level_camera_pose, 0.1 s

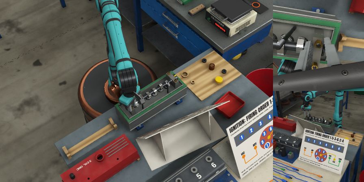R -121 1392 906, 0 100 0, -55 0 -83, 24. Camera 1553, -6 81 58, 100 7 0
R470848476500600500445500417024

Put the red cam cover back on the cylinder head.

R470846476500600500446500416024
